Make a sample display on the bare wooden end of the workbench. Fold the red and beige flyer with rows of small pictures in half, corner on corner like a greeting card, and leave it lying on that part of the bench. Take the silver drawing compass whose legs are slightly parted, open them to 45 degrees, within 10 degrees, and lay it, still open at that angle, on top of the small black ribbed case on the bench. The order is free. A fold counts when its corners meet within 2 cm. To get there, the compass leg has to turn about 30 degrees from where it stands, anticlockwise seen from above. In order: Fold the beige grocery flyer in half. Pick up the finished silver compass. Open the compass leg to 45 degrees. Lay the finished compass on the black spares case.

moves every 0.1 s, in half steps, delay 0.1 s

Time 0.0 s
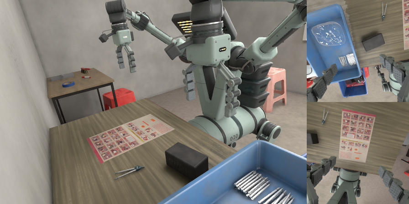C523 R466545450500600500452500587116e481497533 L526553353500600500452500587116e604502385

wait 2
L502500498
L506498496500496502500
L508496495500494504500
L513496493500492504500
L517496489502490504500e518498503
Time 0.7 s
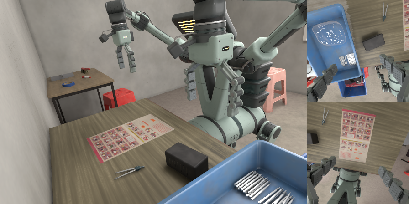C523 R466545450500600500452500587116e481497533 L527552352498600500449499586116e607503385

L519494487502490506500e522496506
L521492487501488508500e528500504
L525494488501484508500e532504502
L529496484503482508500e534506502
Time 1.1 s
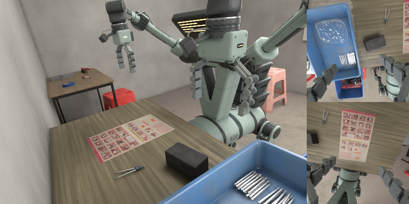C523 R466545450500600500452500587116e481497533 L532551349493600501441495581116e613503386

L529496484503482510500e536508505
L531498484505480510500e540510505
L533500484505480512500e542514503
L531502484507478515500e544516503
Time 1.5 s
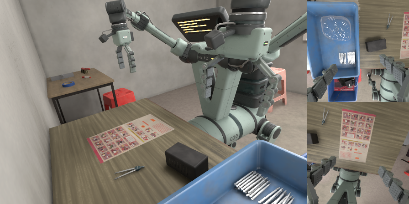C523 R466545450500600500452500587116e481497533 L539550346484599502430487571116e622506386

L531504486509478515500e544520503
L529506488511478515500e544524503
L527512492511476515500e544528503
L523514492513476515500e542534501
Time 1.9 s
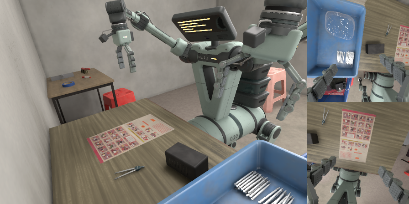C523 R466545450500600500452500587116e481497533 L545551343471596506422473556116e633511387

L518516495515478517500e540536501
L514520499517478519500e540540501
L506522502519480519500e534544498
L498522504521480518500e526544496
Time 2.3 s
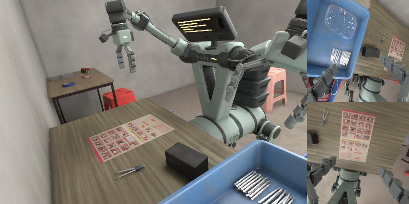C523 R466545450500600500452500587116e481497533 L549555342456589510418456537116e642521387

L489524509523482518500e523550494
L481522515523484518500e519554491
L473522518525486518500e511556489
L464518524527488518500e505554488
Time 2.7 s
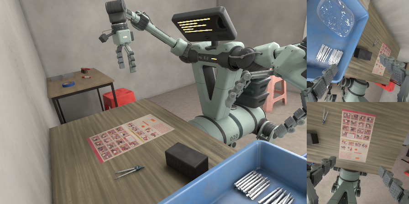C523 R466545450500600500452500587116e481497533 L546560344442580519422440517116e646532385

L454514529527490518500e497554486
L447510534527492516500e489550483
L441504540527496516500e485548483
L437498546525498514500e479546480
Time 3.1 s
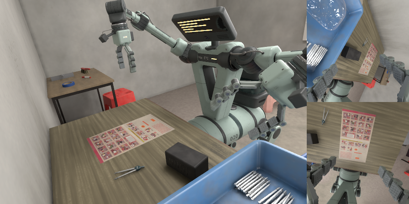C523 R466545450500600500452500587116e481497533 L535563351431566529430428497116e644544382

L434492552525500512500e471540478
L434488555525502510500e467534482
L436486558526504508500e465528482
L440480558524504508500e465522482
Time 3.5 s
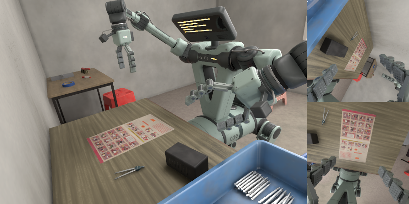C523 R466545450500600500452500587116e481497533 L520561363426553542436425483116e636552377

Re500498500 L444478560522506506500e465508484
L447478562520506501500e463500485
Re502498500 L445472570520508499500e459494483
Re504500500 L451476567516508497500e461488485
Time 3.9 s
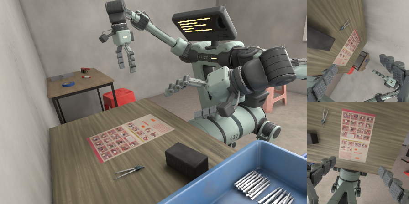C523 R466545450500600500452500588116e481496533 L508556377427544553437427474116e628553374

L462476557514506497500e465488489
Re498504500 L466474558512506495500e469482492
L468476558510506495500e470476494
L470476554509504493500e468474494
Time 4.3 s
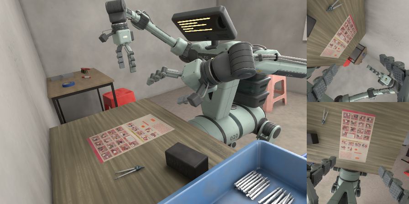C523 R466545450500600500452500588116e481497533 L499550392433541562432433469116e620549371

L476478552509504493500e472468496
L481480549507504492500e476464498
L483480545505502490500e480462501
L485482541503500490500e484462503
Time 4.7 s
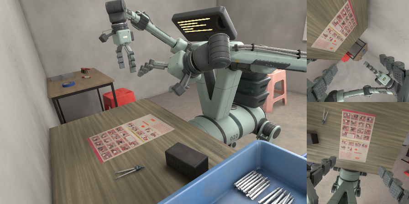C523 R466545450500600500452500587116e481497533 L494546402437542565427439468116e614541371

L489482535503500490500e486464503
L492484531503500490500e488462505
L492486528501498490500e491460507
L494488524501496492500e493464508
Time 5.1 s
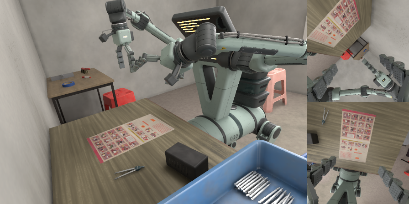C523 R466545450500600500452500587116e481497533 L492542410440545566423446467116e611532372

L497488520501496492500e497466508
L497490516499496492500e497466510
L497492512499494492500e499470510
L499490510501494492500e503472510
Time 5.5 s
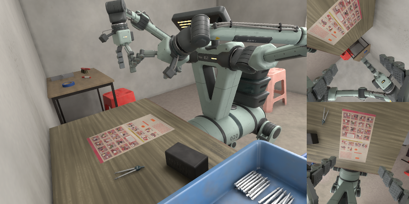C523 R466545450500600500452500588116e481497533 L491540414441550564421451464116e611525374

L502490506500494494500e505470512
L502492504498494494500e505472512
L502494504498494496500e505476510
L500494502500496496500
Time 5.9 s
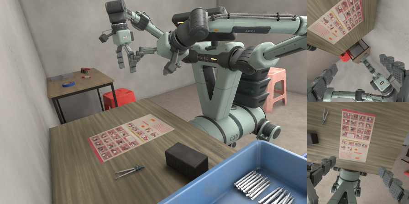C523 R466545450500600500452500587116e481497533 L491538415440553561420455460116e612519377

L502496500500496496500e503482508
L502496500498496496500e505482508
L502496500498496498500e504488506
L500498500e504492504
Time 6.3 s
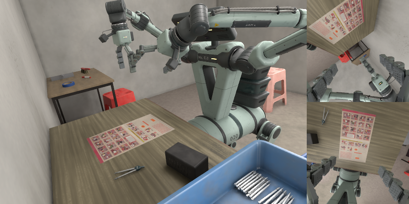C523 R466545450500600500452500587116e481497533 L491537416440554558420457458116e613516378

L500498500500498498500e502494504
Le502496502
hold
hold
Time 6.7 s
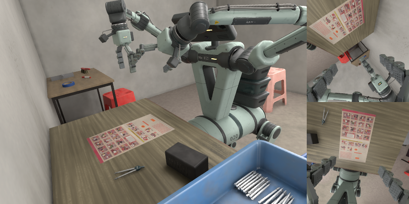C523 R466545450500600500452500587116e481497533 L492537416439555557420458457116e613515379

hold
L482522503498500496490e478504494
L464546505499500490472e453508489
L447566508497500484500e431512487
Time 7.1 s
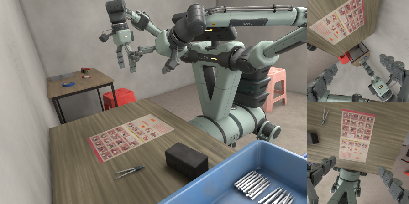C523 R466545450500600500452500587116e481497533 L488542416442558557419460457116e608515378

L437576510497500482460e415518488
L433582511497500480460e406524491
L433584511495500480460e404530495
L433582511495498480500e406534499
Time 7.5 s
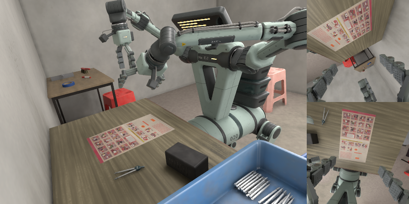C523 R466545450500600500452500587116e481497533 L473559419452568556413473459116e587520376

L433582511497498482500
L433582511495500482460e407528517
L433582511495498482460e402530525
L431582511495498480460e405532533
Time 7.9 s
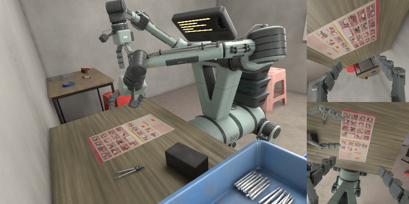C523 R466545450500600500452500588116e481497533 L458578422464576554410486459080e565527380

L433582511495500480460e403532543
L435582511495500482460
L441582512495498482460e412548552
L459574511497498488464e439550538
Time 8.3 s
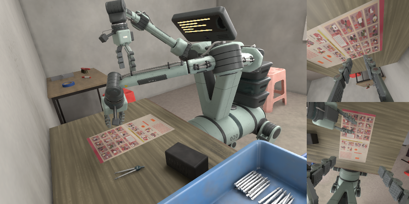C523 R466545450500600500452500587116e481497533 L444596424477582552408499460022e543537391

L475562510
L487548507
L493536508
L496518504
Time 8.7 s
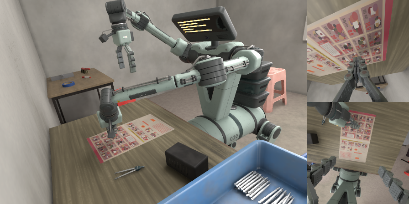C523 R466545450500600500452500587116e481497533 L441608427478583552409501460000e538544394

hold
hold
hold
hold
L500504500
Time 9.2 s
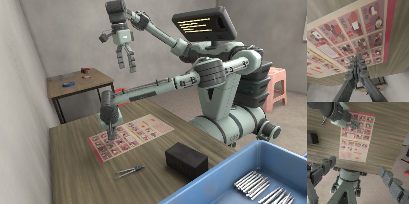C523 R466545450500600500452500587116e481497533 L440608427478583551409500459000e538544394

L500506500
L500508500
L500510500
L500510500
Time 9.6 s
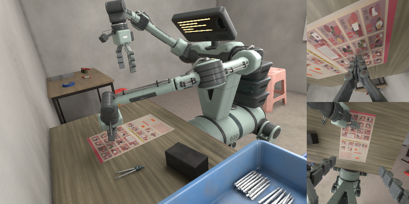C523 R466545450500600500452500587116e481497533 L440610427477583551409500459000e538545394

L500510500
L500510500
L502514500
L500500500
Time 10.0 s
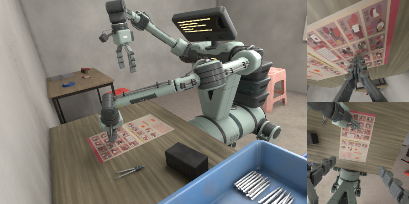C523 R466545450500600500452500587116e481497533 L440611427477583551409500459000e538546393

hold
hold
hold
hold
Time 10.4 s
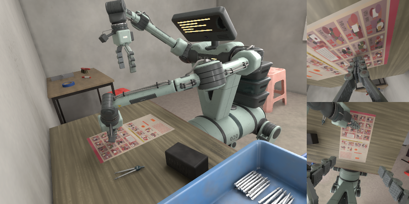C523 R466545450500600500452500587116e481497533 L440611427477583551409500459000e538546394

hold
R511512521505512492496 L502504500
R523524546509524483490
R531536566514534477500 L510506505
R537542577516540471483e480514555 L517506511
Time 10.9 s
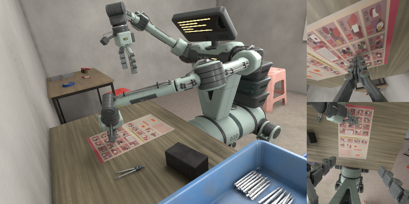C523 R469549457509600504463500593116e478499539 L440611427477583551409500459000e539546393

R540544581518542467500e482516563 L523506514
R540544583518544467489e481520567 L527506516
R540544583518544467500e483526573 L531506518
R540542583518544467492e485530577 L533506518
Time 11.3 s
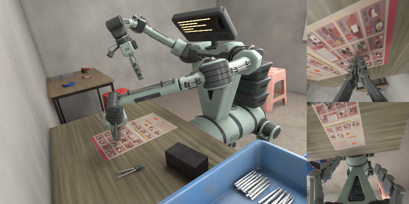C523 R478559475534594509495492600092e475503555 L446611430477583551409500459000e543543389

R540542583520544467500e488532581 L535506520
R540544581520544467492e494536586 L537506521
R541544579518544467500e500542590 L537506521500502498500
R539544577518544467492e503550594 L535506520
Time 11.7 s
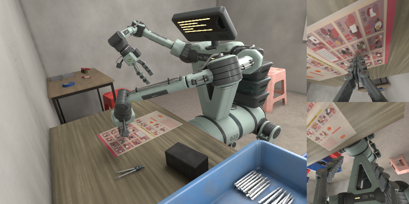C523 R488568493558581506524476594079e473511574 L453611434477583551409499459000e549541385

R537548569518544467500e501572594 L535506520
R536550559518542469494e503592594 L535506520
R531548546518542469500e510586581 L535506520
R526546534518544469500e519576572 L537506521
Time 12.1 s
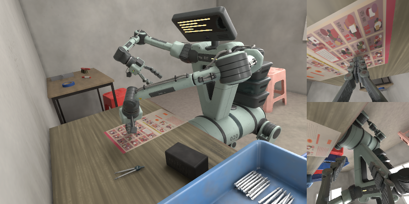C523 R496579508576565493545456577068e475529595 L460611439477583551408500460000e553539383

R520544523518544469500e524568562 L537506521500502498500
R517540515518542469495e528564558 L537506521
R515538509518542469500e529556548 L537506521
R514540505518544469497e537552551 L535506520
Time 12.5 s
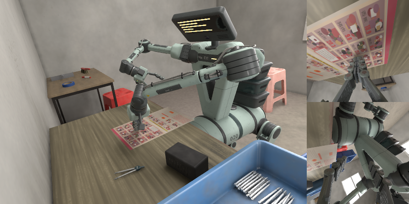C523 R501589512584547473554434552063e481543608 L468611443477583551408500460000e558536381

R512542503518544469500 L529506518
R512542499516544469497 L523506512500502498514
R512544495518544471500 L514502507
R510544495518544471500 L506494502500500498536
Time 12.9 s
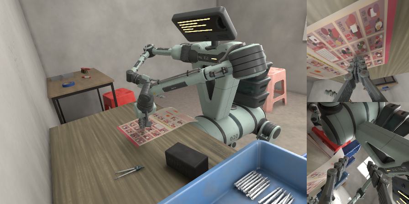C523 R504598512580532450549416524057e490551617 L473611447478583552408500461000e560535380

R510544495518544469500 L502482500
R510544495518542469495 L502472496500500500540
R510546495518544471500 L512472475502496502540
R510546497516542473500 L523478452506492502539e556500476
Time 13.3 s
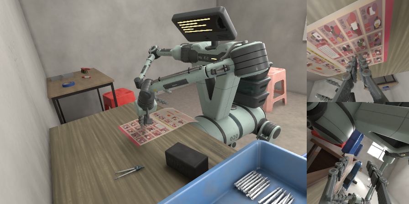C523 R506608511566523429530405497052e499555624 L474606446478583551408500460018e564534378

R510536497514536477500 L533484434508490505500e572508471
R506528496513528481500e523498514 L537494426510488505500e582516472
R502516498509516489500 L537502426510488503500
R502506500502504498497 L531510434508490503500
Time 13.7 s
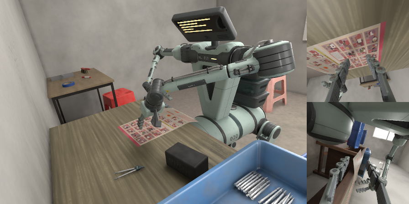C523 R508615510550521416511402482052e505556627 L481604431470578554412500452050e581537372

R500502502500500502497 L519518461504494502500
R500500500 L507524488
R498500500500500500497 L500518500
hold
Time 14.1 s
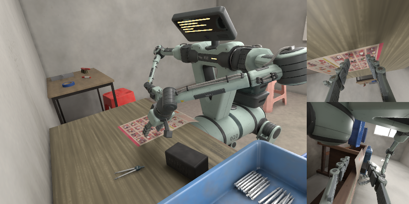C523 R508616510550521416511402482049e505556627 L485608424467576555414500449050e585540371

L500500500
hold
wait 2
R501500488500496500500 L506508500500496500500
R502500476500492500497 L510514501500494500500
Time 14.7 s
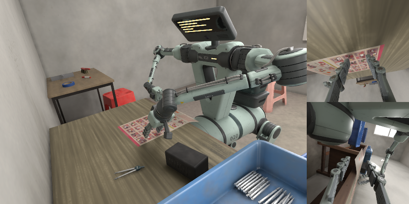C523 R508616510550521416511402482049e503556626 L485608424467577555414500449050e586540371

R508502469 L506516498
R514502467500500500493 L502512498500498500500
R518502465 L500508500
R518504465500500500496
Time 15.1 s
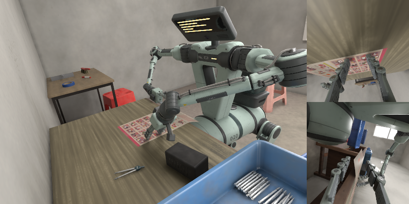C523 R510616503552521417511402482042e496557622 L486610424465577554416500446050e587541370

R516504469
R514502477
R507502488
hold
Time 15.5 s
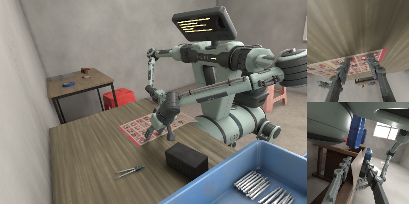C523 R514617497553521418511402482040e491558618 L486610424465576554416500446050e587541370

R498500500
R498500500500500500460
hold
R500500500
hold
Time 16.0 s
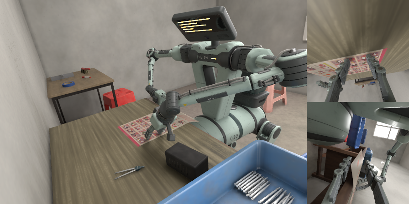C523 R514617497553521418511402482038e491558618 L486610424465576554416500446050e587541370

hold
hold
hold
hold
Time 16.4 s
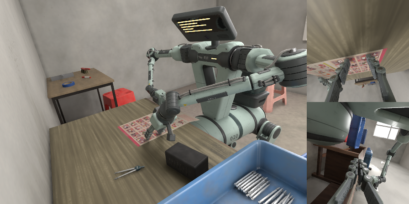C523 R514617497553521418511402482001e491558618 L486610424465576554416500446050e587541370

hold
hold
hold
hold
R498484500503502488500
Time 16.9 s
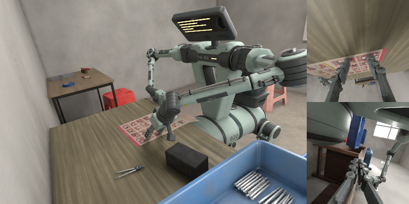C523 R514617497553521418511402482001e491558618 L486610424465576554416500446050e587541370

R496468498506504476500
R494456496510506467500
R490448493513506459500
R488446493515506457500
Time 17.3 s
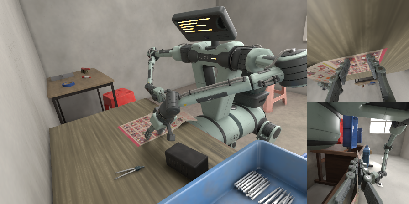C523 R512607496553514417486404475001e493557620 L486610424465576554416500446050e587541370

R487448491517506457500
R481450487519506457500
R477454484521506457500
R473456484521504459500
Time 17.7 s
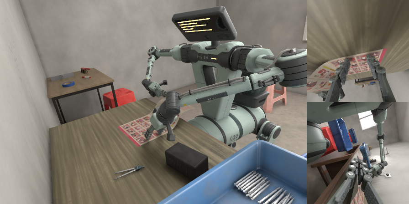C523 R508596493553509416456418463001e494555620 L486610424465576554416500446050e587541370

R471456482523504460500
R469460480523504460500
R467460478523504460500
R462464475523504460500
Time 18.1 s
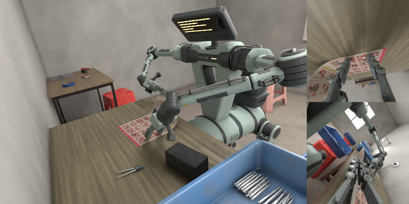C523 R502587489554507416433444452001e491554618 L486610424465576554416500446050e587541370

R460466475523504460500
R458468473523504458500
R456472473523504460500
R454476471523504460500e470480468
